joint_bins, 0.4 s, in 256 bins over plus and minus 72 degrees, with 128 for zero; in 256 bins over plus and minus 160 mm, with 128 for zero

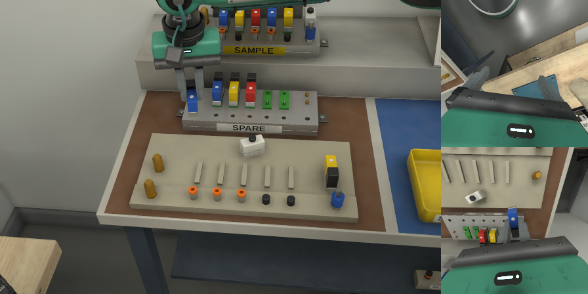R joints 88 29 -90 72 -92 87 -93, 720 -184 104, 1 0 -100, 69 72 1, 17. L joints 70 58 -51 117 -90 114 -125, 497 316 220, 0 0 -100, 0 100 0, 110. Torso joints 678. Base. Camera 226 255 636, 49 -50 -72, -75 -66 -5

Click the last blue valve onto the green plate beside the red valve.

131 146 125 142 130 127 132 1 129 128 128 128 129 129 128 255 125 128 128 128
